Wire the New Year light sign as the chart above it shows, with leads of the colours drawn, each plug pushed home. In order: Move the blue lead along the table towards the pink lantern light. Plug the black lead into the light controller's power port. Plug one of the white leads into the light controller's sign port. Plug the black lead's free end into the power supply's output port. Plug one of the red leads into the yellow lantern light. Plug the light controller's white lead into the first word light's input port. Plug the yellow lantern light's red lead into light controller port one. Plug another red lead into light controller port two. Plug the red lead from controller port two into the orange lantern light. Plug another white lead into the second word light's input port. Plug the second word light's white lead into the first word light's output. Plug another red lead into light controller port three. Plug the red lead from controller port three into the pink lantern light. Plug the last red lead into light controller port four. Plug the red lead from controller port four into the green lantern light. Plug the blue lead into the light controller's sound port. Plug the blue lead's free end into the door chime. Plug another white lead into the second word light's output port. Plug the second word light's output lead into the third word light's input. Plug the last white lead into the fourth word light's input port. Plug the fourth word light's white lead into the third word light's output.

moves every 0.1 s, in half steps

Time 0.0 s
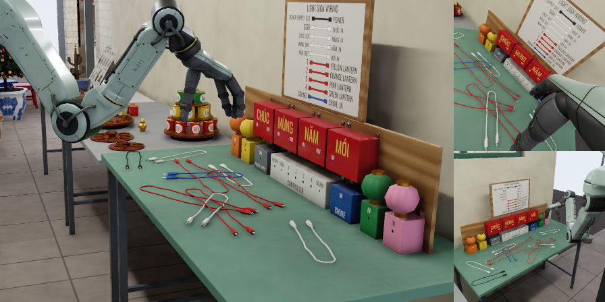C513 R489563624500600500582500558115t519487648i527625649m505626650r484626645e410568619

hold
Rm500498500
Ri497500500m500477498r500488501
Ri495500500m501448482r500451492
Ri493500499m502436455r502430465
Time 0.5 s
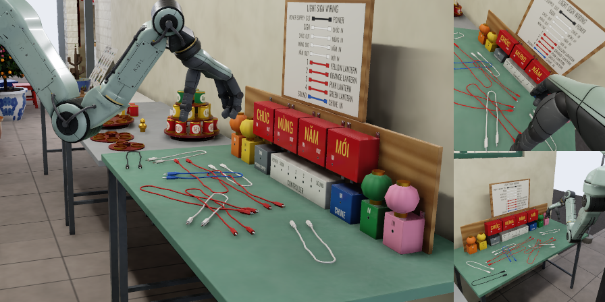C513 R489563624500600500582500558098t519487648i523624649m506584639r483591643e410568619

Rm502454450r503441438
Rm502481465r503473445
Rr501495471
Rm500499492r500500491
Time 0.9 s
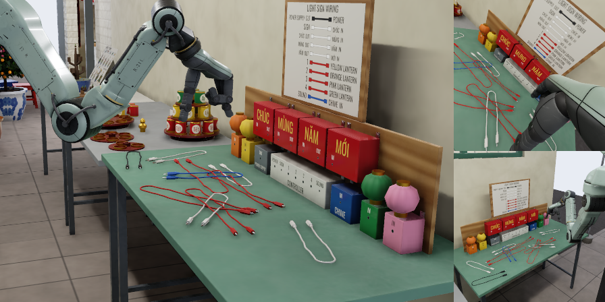C513 R489563624500600500582500557081t520487647i520621650m508553595r486548581e410568619

hold
R500496500m500500496r500500499
R500486500e500486500
R500474500e497472501
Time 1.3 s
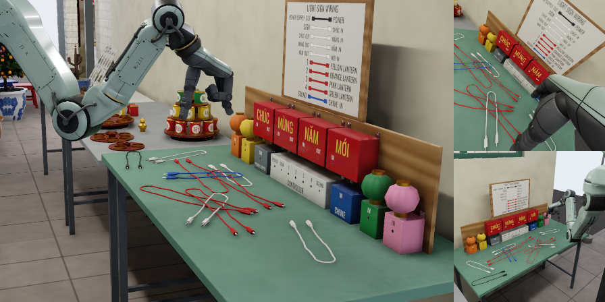C513 R489561624500600500582500558081t520487647i520621650m508553590r487548580e411567619

R500462500e497462501
R497452501e503456499
R500446500e507454499
R500452500e505456498
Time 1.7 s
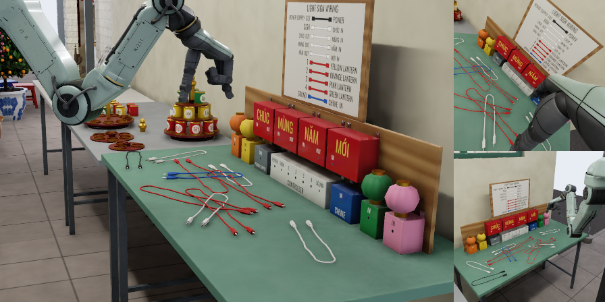C513 R489550624500600500582500557081t520487647i520621650m508553590r487548580e411558619

R500460500e500460500
R500462500e500460500
R500460500e500460500
R500460500e500460500
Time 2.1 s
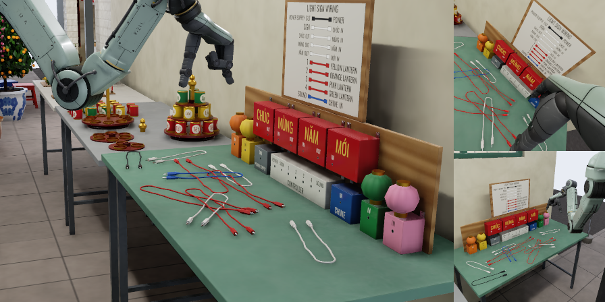C513 R489541624500600500582500558081t520487647i520621650m508553590r487548580e411549619

R500462500e500460500
R500460500e500460500
R500460500e500460500
R500460500e500460500
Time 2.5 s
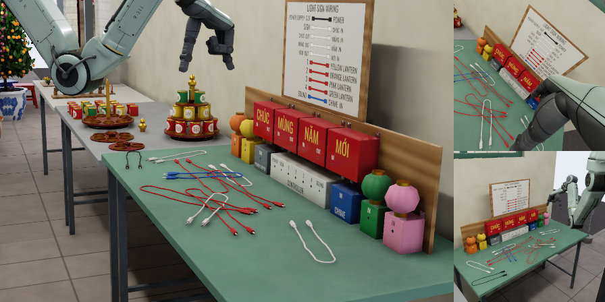C513 R489533624500600500582500558081t520487647i520621650m508553590r487548580e411540619

R499462502e499460502
R499466502e495462502
R500478500e492470503
hold
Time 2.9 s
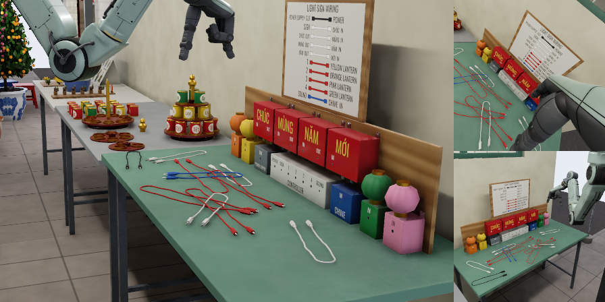C513 R489527624500600500582500558081t520487647i520621650m508553590r487548580e410532619

R500498500
R500498500
hold
hold
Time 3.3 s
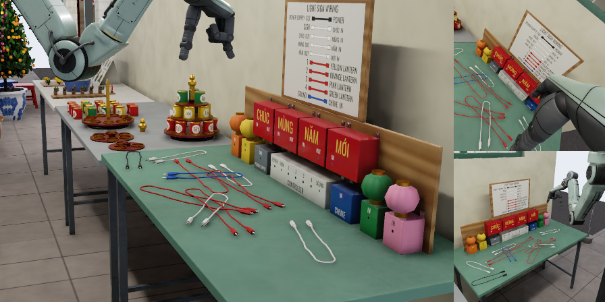C513 R489527624500600500582500558081t520487647i520621650m508553590r487548580e410532619

B502500498
B509500491
B518500481
B527499471
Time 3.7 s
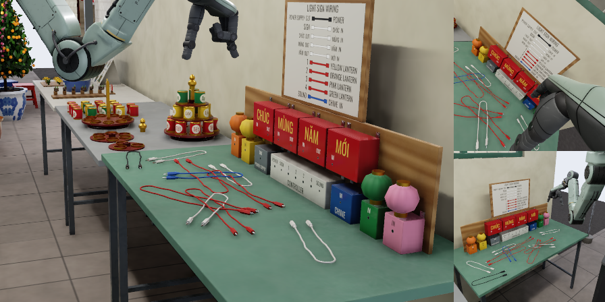C513 R493526621500600500584500554081t520487647i520621650m508553590r487548580e413532619

B535499462
R504502500 B543498456
B549498448
B554497443
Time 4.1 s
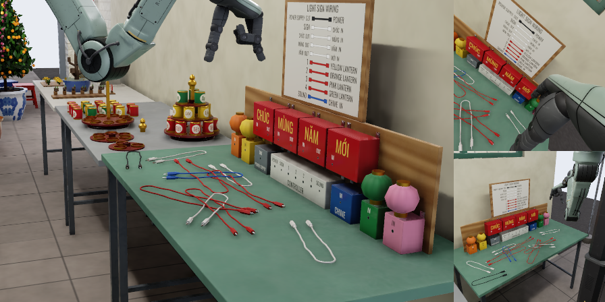C513 R508526609500600500591500542081t520487647i520621650m508553590r487548580e428532619

R502500499 B558497440
B560497439
B560497438
B558496438
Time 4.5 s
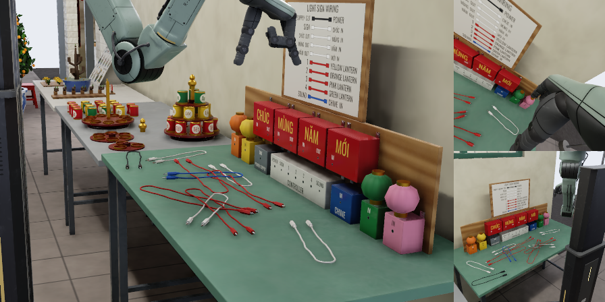C513 R525527590500600500597500524081t520487647i520621650m508553590r487548580e448531615

B556497441
B552497448
B546498452
B539498459
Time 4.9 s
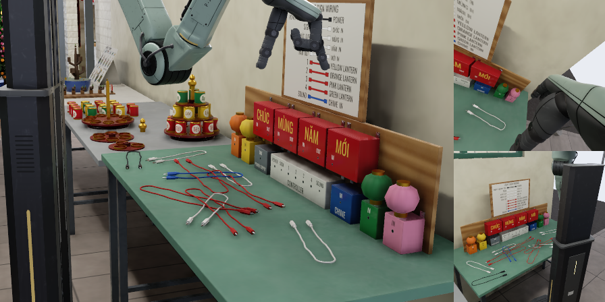C513 R537527572500600500600500508081t520487647i520621650m508553590r487548580e465531609

B532498468
B523499477
R496498500 B513499488
R497498505
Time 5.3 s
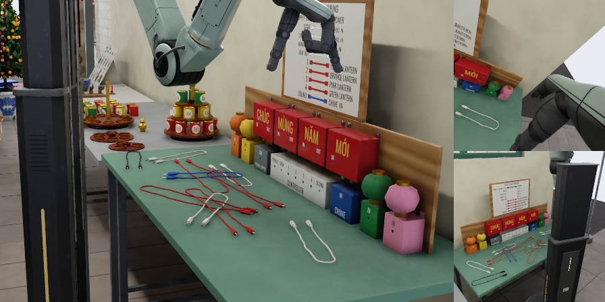C513 R541527565500600500600500502081t520487647i520621650m508553590r487548580e472531605

hold
hold
hold
hold
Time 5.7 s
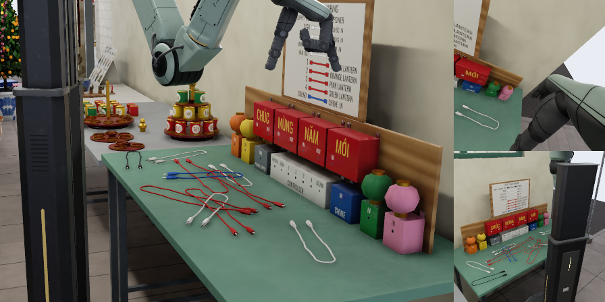C513 R540526565500600500600500502081t520487647i520621650m508553590r487548580e472532605

hold
hold
hold
R499512522498502500500t500502500i500498500 B500500500
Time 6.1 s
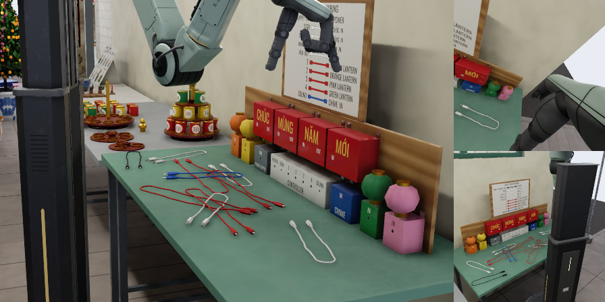C513 R540527565500600500600500502081t520487647i520621650m508553590r487548580e472532605

R500528544498506500500t500506501i500495500
R504542568496510501500t500508501i500493500
R504550584494512499500t500510501i500495499
R501556593492514499500t500510500
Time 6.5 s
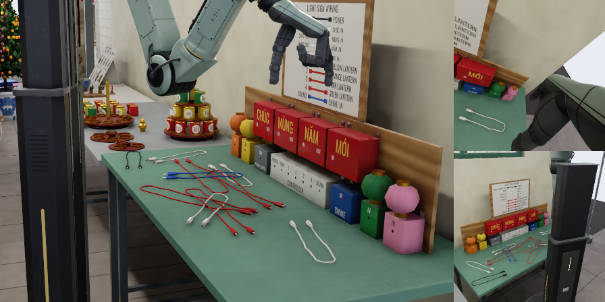C513 R541537581500600496600500493065t520498649i520610651m508553590r487548580e467539619

R499556593492516501500t500511500i500495499
R497558593492518501500t500511500i500493500
R497558593492520501500t500509498i500491496
R497556591494520501500t500510491i500490489
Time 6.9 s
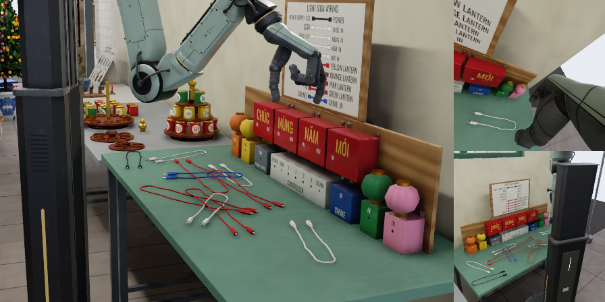C513 R540549601498599490598500479046t520511648i520600648m508553590r487548580e455546638

R497554589494520501500t501511484i501490485
R495554588494520501500t502509483i502491485
R492554584496520501500t502508489i502491491
R490554582498520500500t501508495i501491496
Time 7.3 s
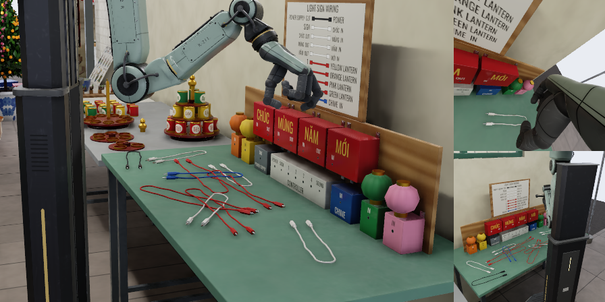C513 R539561620495599487593500463027t522524630i522587631m508553590r487548580e441548648

R490552582498520500500t500510498i501491499
R488552585500522500500t500508499
R484556587502524500500i501495500
R483556589504524499500t500505500i500496500
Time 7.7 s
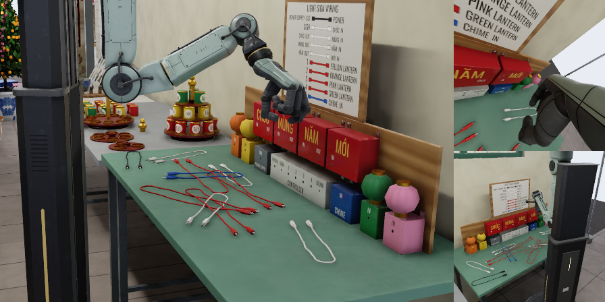C513 R535573639493599487585499447013t522533629i523579631m508553590r487548580e433548649

R481556590506524497500t500497500i500497499
R479556590508524497500t501505497i502491496m500500497r500501498
R477556588509524495500t500499500i500499500m500499500r500500501
R475554589511524494500t500503500m500500501r500500501
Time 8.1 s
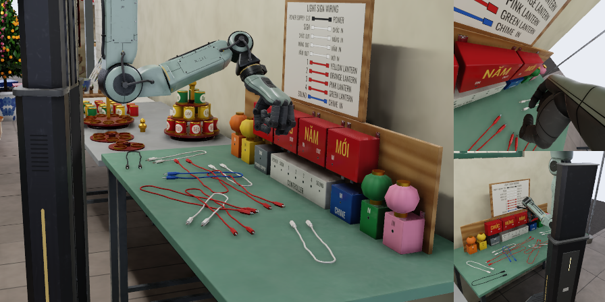C513 R530586659495600492574499432008t522535628i524574629m508552589r487548579e432548647

R473554589511522492500t500503500i500498500m500500501r500499500
R472554587511522492500t501510496i502490495m500500496r500500496
R470554587513522490500t500500501i500502501m500500501r500501500
R468554587513520490500m500500502r500500501
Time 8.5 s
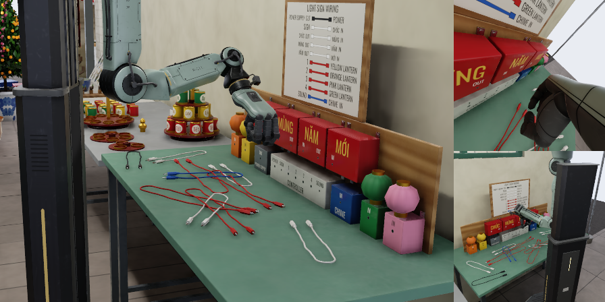C513 R524598679502600499561498421003t523540627i525572629m508552588r487549578e434548647

R466556588513520490500
R464554588513520490500
R464552588511518490500
R462554586511516490500
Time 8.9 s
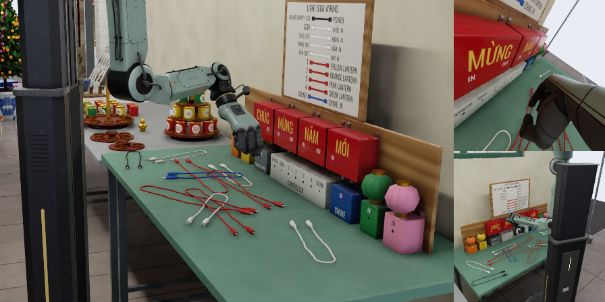C513 R517609698512599505549498413009t522537629i524576631m508552590r487548579e438548651

R462554588511516490500
R462552586509514491500
R463550582507512493500
R468542571505510495500
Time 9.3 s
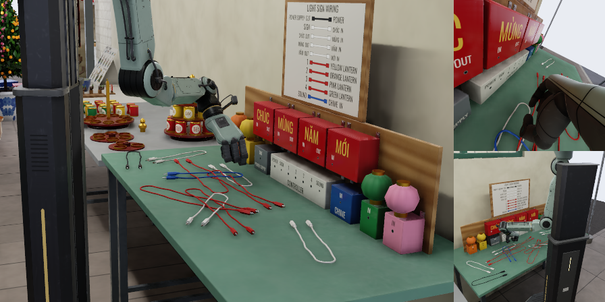C513 R509621717521597508540498408009t522537629i524576631m508552590r487548579e443547662

R476532554504508497500
R487520532504504499500
R496508513
hold
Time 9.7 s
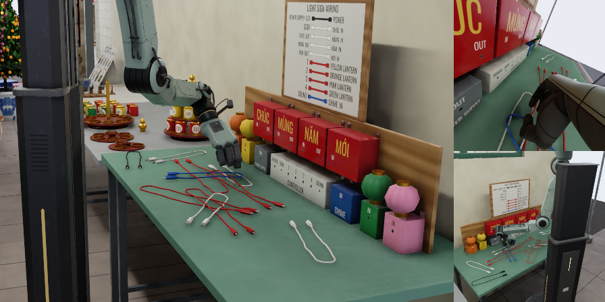C513 R506624723523597509537499407009t522537629i524576631m508552590r487548579e445546669

hold
hold
hold
R507514505
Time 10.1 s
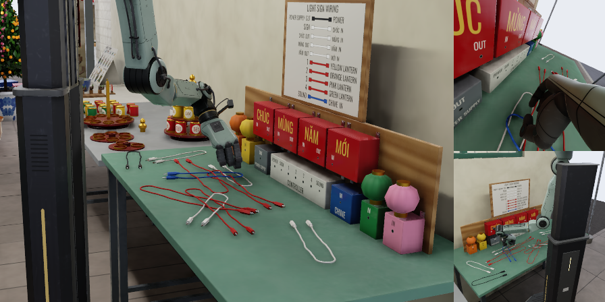C513 R506625723523597509537500407009t522537629i524576631m508552590r487548579e445546669

R516528510
R515534508
R511532506
R507528503
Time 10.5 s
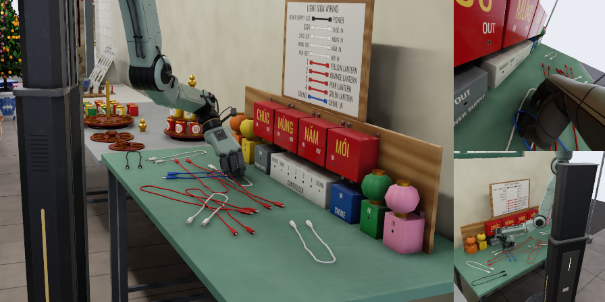C513 R509632725523597509537500407009t522537629i524576631m508552590r487548579e448545674

R502520502
R500510500
R500502500
hold
